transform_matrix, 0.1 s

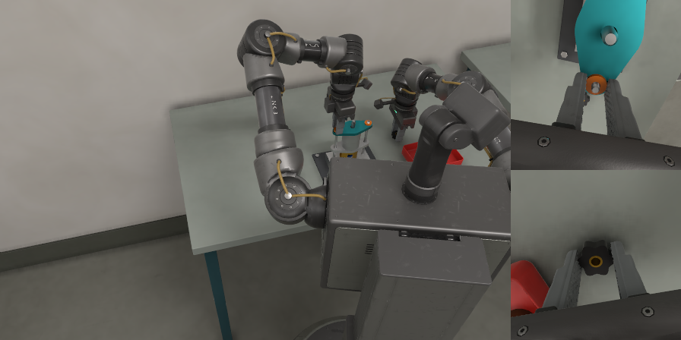R 655 -75 20, 0 0 -100, 96 27 0, 32. L 494 143 185, 0 0 -100, -94 -35 0, 21. Base. Camera -578 223 1172, 66 11 -74, 12 -99 -4
right matrix: -0.273 0.962 -0.004 0.655 0.962 0.273 0.002 -0.075 0.003 -0.004 -1.000 0.020; gripper: 0.032
left matrix: 0.349 -0.937 0.000 0.494 -0.937 -0.349 0.000 0.143 0.000 0.000 -1.000 0.185; gripper: 0.021
base: 0.000 0.000 0.000

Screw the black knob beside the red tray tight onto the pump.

right matrix: -0.272 0.962 -0.004 0.655 0.962 0.272 0.002 -0.075 0.003 -0.003 -1.000 0.036; gripper: 0.023
left matrix: 0.349 -0.937 0.000 0.494 -0.937 -0.349 0.000 0.143 0.000 0.000 -1.000 0.184; gripper: 0.013
